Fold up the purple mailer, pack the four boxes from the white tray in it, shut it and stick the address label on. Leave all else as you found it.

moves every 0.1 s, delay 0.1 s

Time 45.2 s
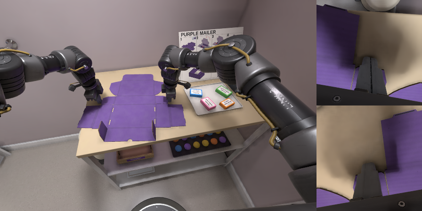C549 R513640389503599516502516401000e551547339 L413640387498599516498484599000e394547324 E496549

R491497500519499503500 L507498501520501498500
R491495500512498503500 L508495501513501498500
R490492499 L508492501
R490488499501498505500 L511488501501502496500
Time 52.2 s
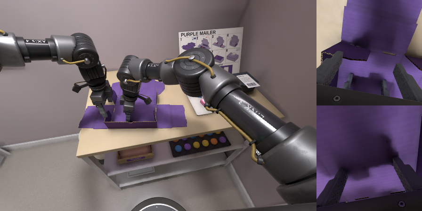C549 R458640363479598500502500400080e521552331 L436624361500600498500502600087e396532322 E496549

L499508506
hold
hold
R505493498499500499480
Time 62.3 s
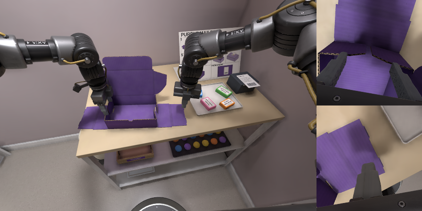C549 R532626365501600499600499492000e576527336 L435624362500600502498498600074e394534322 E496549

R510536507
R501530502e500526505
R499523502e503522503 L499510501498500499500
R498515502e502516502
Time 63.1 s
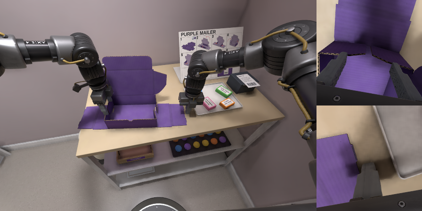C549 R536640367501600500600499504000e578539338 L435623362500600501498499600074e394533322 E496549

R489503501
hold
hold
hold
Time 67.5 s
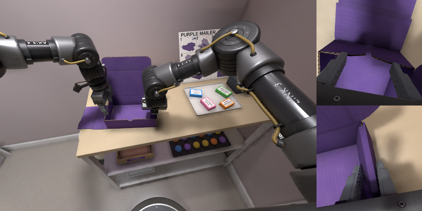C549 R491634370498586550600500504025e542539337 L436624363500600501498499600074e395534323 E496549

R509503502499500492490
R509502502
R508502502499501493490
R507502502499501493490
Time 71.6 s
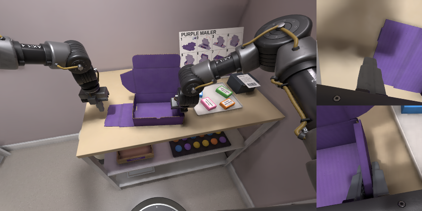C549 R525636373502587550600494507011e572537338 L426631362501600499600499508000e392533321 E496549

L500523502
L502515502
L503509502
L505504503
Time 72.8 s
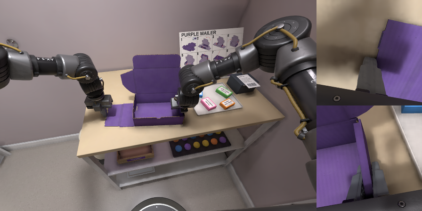C549 R526637374502587549600494507011e572537339 L427641363499600500600501507000e394540323 E496549

hold
L507502502507501499500
L506500502515501499500
L505499502520500499500
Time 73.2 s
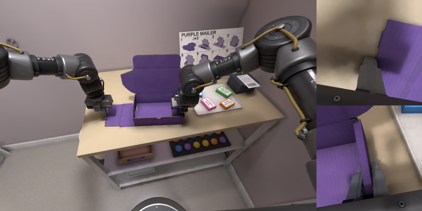C549 R526637374502587549600494507011e572537338 L427641363498600505600502506000e391539322 E496549

R500510503 L505498502521500499500
L505498502521500499500
L505497501519501499500
L505495501513501499500
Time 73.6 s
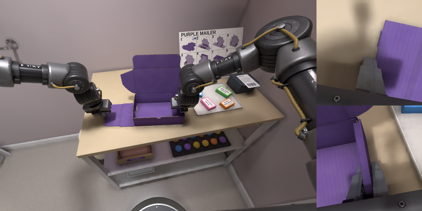C549 R526637374501587549600494507011e573537338 L427640363497596529600501507000e385540318 E496549

L505494501
L505493502502500497500
L506492502502500494500
L506490502503500489500
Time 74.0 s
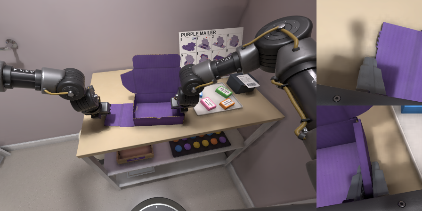C549 R526637374501587549600494507011e572537338 L427638363497591541600500506000e382540316 E496549

L507486502503500484500e471500479
L511482503503500479500
L514478505504500477500
L520475506504500476500
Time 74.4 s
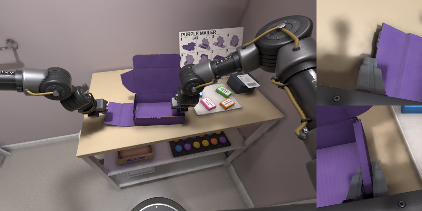C549 R526636374501587549600494507011e573537338 L429631363516588545598479506000e368540306 E496549

L524473508504499478514
L529473508504499482509
L531475508503499486527
L533479507503499492500e510493509
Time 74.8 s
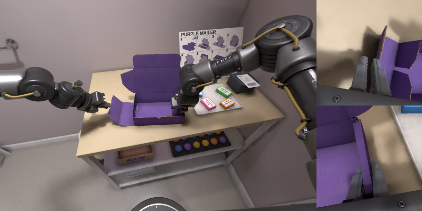C549 R526636374502587549600494507011e572537338 L438621365537578550589454506013e363542302 E496549

L535482509502499496540e519489517
L537487509
L537492509500500500540
L533498508500500500540
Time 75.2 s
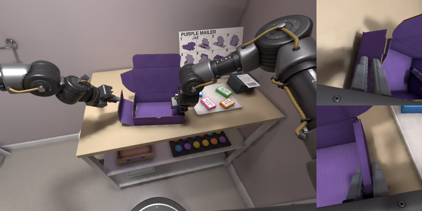C549 R526636374502587549600494507011e572537338 L451614367541575552586450506008e371538309 E496549

L528501507500500500540
L525507506500500500540
L524512505500500500537
L522518503
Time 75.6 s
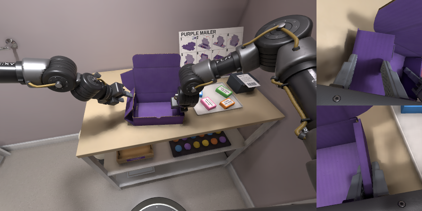C549 R526636374502587549600494507011e572537338 L461614369541575552586450505049e377538314 E496549

L519522503500500500496
L515523502500500501500e516513511
L511523502500500503478e518508511
L508522502499500509500
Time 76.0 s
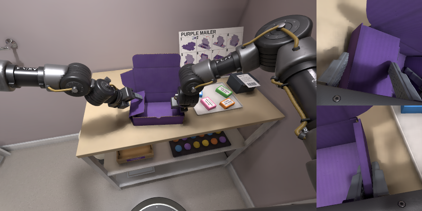C549 R526636374502587549600494507011e572537338 L469622369540575552587450505056e386544319 E496549

L505523502498500515492
L502520501498500519500
L502520501498501520492
L500520501498500522500
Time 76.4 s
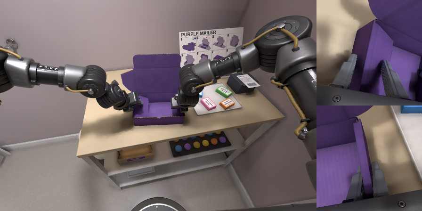C549 R526637374502587549600494507011e572537339 L470628370527581552593465506043e397542325 E496549

L500520502497500522490
L497514502498500520490
L497509502498501517490
L495504501499500513490
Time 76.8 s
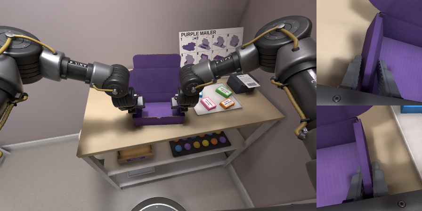C549 R526636374502587549600494507011e572537338 L468633369501586550600495506025e419538330 E496549

L493503501499500510490
L492502501498500507490
L492501502498499506490
L492500502
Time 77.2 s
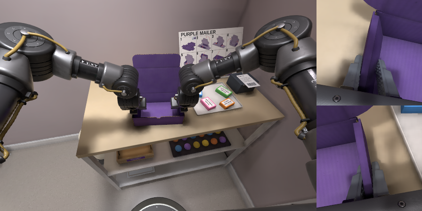C549 R525636374501587549600494507011e572537338 L468633369497586550600501505023e420538330 E496549

L493500502499499506490
L495500502499499506490
L496501502499499505491
L497502502499499505492
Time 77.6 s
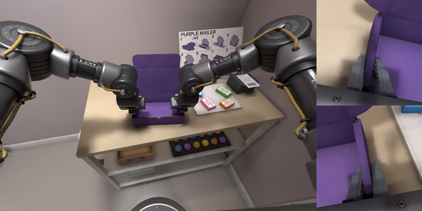C549 R525637374502587549600494507011e572537338 L467632369495586550600503505015e421537330 E496549

L497502502498499505493
L500502502498499504495
L500502502499499503495
L500502502499499503495
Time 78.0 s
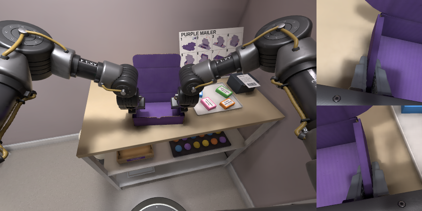C549 R526637374502587549600494507011e572537338 L466632369494586550600504505009e421537330 E496549

hold
hold
L500505502499498504509
L500508502
L501510502
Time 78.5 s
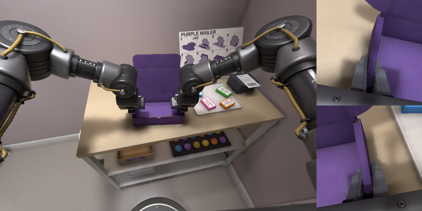C549 R526637374502587549600494507011e572537338 L466632369495586550600503505009e420537330 E496549

L501513503e516504502
L501514504
L501516504
L501516505
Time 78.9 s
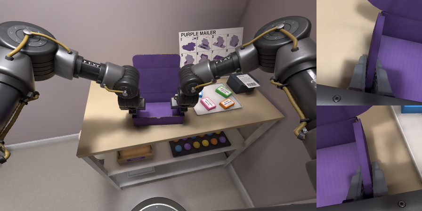C549 R526637374502587549600494507011e572537339 L466634370493586550600505505011e423537331 E496549

R500509502502500498525 L501515505499500502525
L501513504499499502500
hold
L500508505
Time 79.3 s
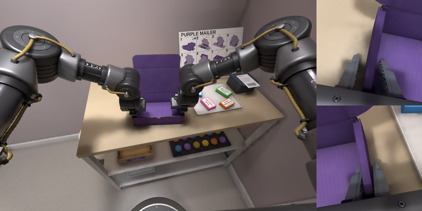C549 R526637374502588548600494507028e571537339 L466637370492587548600506505036e423539331 E496549

hold
hold
hold
hold
R499494502 L500492505
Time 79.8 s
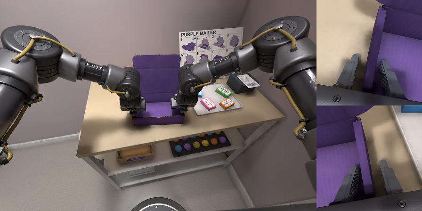C549 R526637374503588548599493507036e571537339 L466637369492588547600506505036e424540331 E496549

R499479501 L500476504
R499459501 L500456502
R501445497502500500506 L498444496
R514443495501498500500e522457485 L487442491497500499500e480455487
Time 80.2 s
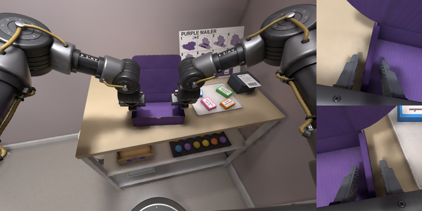C549 R526627373503587549599493507036e572531336 L466626369491587548600507506036e423533328 E496549

R529450497500495500516 L474449488493500498500
R549470500498492501500 L459464485487500497500
R560489501497489501510 L450478482484500496500
R568501500497488501500 L446485481483500496500
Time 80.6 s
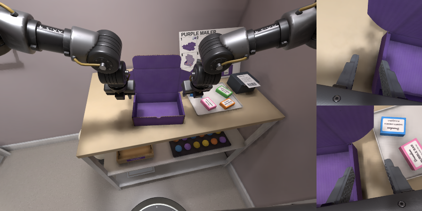C549 R542611372498588548598494517062e595519327 L453608364495593536600504505036e405517321 E496549

R568502500498488501511 L448487481484500496500
R568501499498488502500e577523456 L456490483486500497500
R568500499498488502510 L467492487489500497500
R569501500497488502500 L481496493
